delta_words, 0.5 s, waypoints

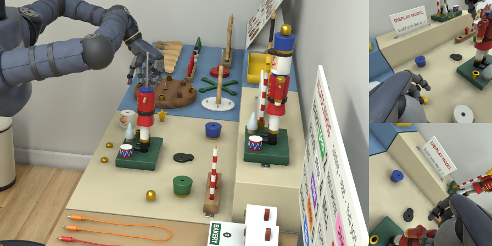R -70 708 1808, 0 98 -20, 100 0 -1, 19, tips 15 23 124, 15 70 125, 7 43 66, -10 40 59, -22 41 53. L -112 812 2043, -16 90 -41, -93 1 37, 46, tips 15 -5 124, 15 -88 125, 6 -43 74, -10 -40 66, -22 -39 59. Base. Camera 953, 2 42 90, 100 -5 0

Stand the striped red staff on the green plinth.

R right 23 up 38 away 36 tipaway 1 ccw 4 open 1t500500500i500501500m500500508r500500505l500500505 L right 0 tipaway 1 tipleft 1 open 1t500501500i500500500m500500500r500500499l500500500 B500500500
